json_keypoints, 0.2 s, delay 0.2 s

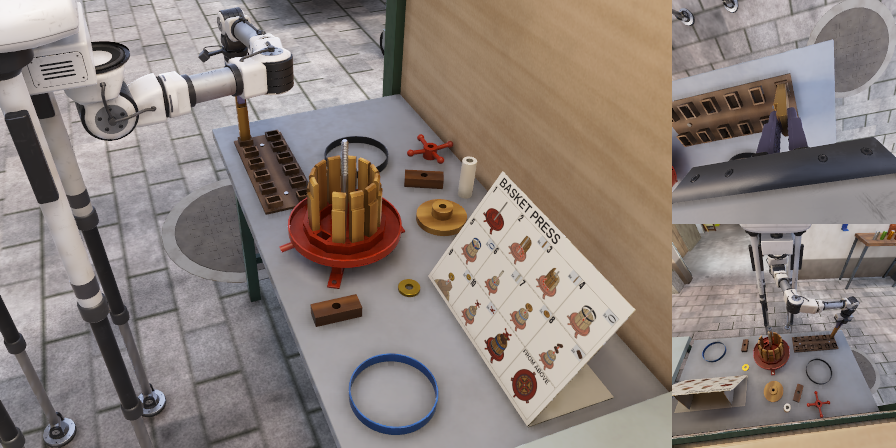R 580 433 899, -1 0 -100, -1 100 0, 11. Base. Camera 292 -1204 1798, 25 72 -64, 94 -34 -1
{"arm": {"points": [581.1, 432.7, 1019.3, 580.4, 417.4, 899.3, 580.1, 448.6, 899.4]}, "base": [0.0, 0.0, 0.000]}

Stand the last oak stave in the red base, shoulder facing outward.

{"arm": {"points": [579.8, 408.1, 1066.5, 578.7, 398.3, 946.5, 579.4, 418.6, 946.6]}}
